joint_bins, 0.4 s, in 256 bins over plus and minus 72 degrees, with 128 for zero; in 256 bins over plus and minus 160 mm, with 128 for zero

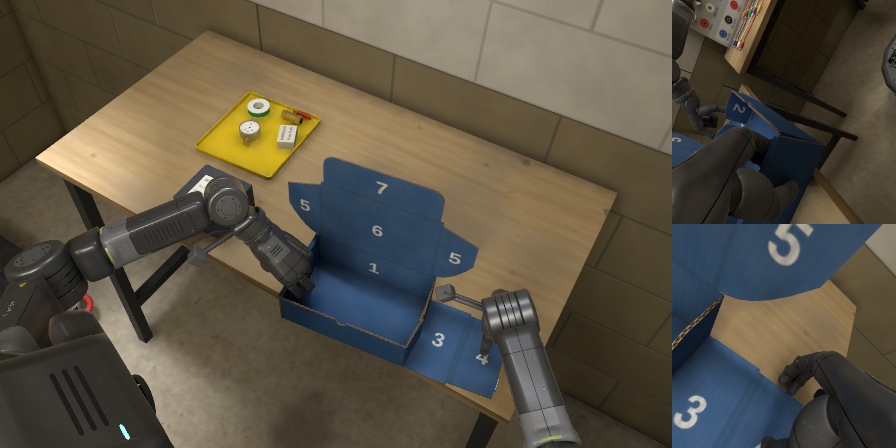R joints 75 31 -79 69 58 -59 35, 637 -178 877, -8 -1 -100, 99 13 -8, 58, tips 15 12 124, 24 88 125, 6 82 125, -10 40 66, -21 39 60. L joints 59 43 -55 87 91 -70 -76, 525 172 901, 34 -2 -94, 21 98 5, 2, tips 19 -44 122, 22 -65 124, 4 -58 124, -10 -43 56, -22 -42 51. Torso joints 305. Base. Camera 5 -254 1870, 54 35 -77, 54 -84 0

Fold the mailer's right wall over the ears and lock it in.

126 136 128 145 119 121 146 138 128 128 128 127 124 128 128 128 128 128 128 128 128 128 128 128 128 128 127 128 128 128 0 128 128 128 128 128 128 128 128 128 128 128 128 128 128 128 128 128 128 128
